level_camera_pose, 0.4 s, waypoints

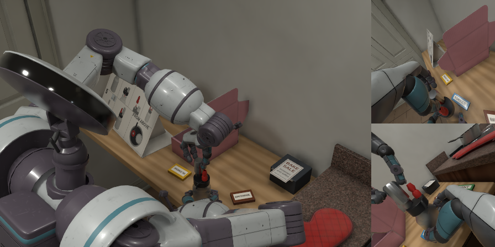R 19 1230 1182, 10 38 92, 99 1 -11, 59, tips 22 16 153, 29 96 155, 6 95 155. L 7 1081 1205, 0 100 2, 65 1 -76, 37, tips 21 -29 153, 34 -86 155, 9 -87 155. Base. Camera 1299, -2 60 80, 100 3 0
R505808545510538592599501489059t500500500i500500500m500500500 L502770551500600502565501424037t500500500i500500500m500500500 B500500500

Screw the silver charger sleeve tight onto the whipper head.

R505807545510538592599500489045t503535493i499478496m501489498 L502770551500600502564501423034t500497500i500501500m500502500
